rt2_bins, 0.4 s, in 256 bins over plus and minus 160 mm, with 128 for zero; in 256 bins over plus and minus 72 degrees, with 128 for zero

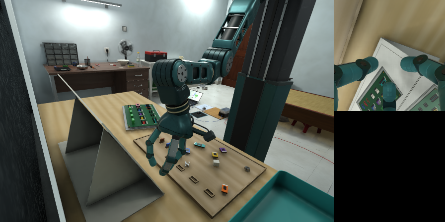R 525 252 85, 34 16 -93, 92 16 37, 34, tips 0 -25 153, 22 13 152, -22 13 152. Base. Camera 681 582 400, -40 -83 -39, -91 41 7

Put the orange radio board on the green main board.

0 60 186 126 125 151 104 196 128 128 128 128 128 128 128 128 128 128 128 128
